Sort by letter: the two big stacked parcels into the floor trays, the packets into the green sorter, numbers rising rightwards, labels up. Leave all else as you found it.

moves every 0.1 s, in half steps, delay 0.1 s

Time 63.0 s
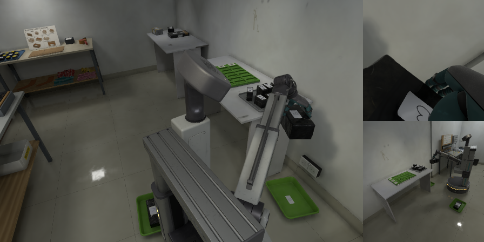C534 R647673502500600500600500496093t515485620i521608617m503607622r487608618l472597601e608635481

B540499530
B536500527
B531500523
B526499520
B522499517
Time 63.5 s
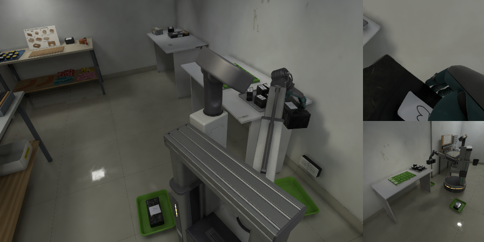C534 R649673523500600499600500507093t515485620i521608617m504607622r487608618l472597601e613635498

Ri500490503m501493501 B518500514
B513500510
B508500506
B504500503
hold
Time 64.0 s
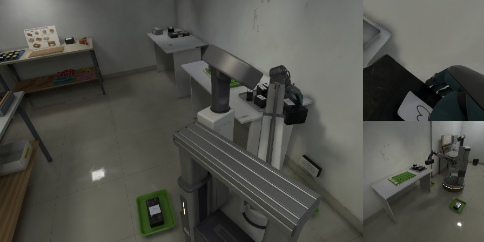C534 R650673532500600500599500512093t515485620i521608617m504607622r487608618l472597601e615635505

hold
R524510493
R548526485
R576542478
R595554472
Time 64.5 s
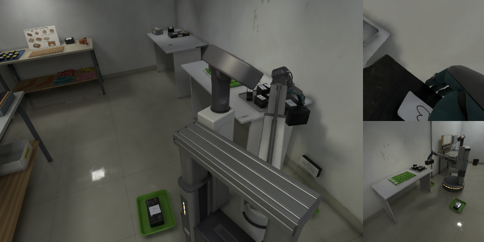C534 R654676531500600500599500512093t515485620i521608617m504607622r487608618l472597601e619637504

R602570470
R597584471500498500500
R583598474
R565612478
R548622485
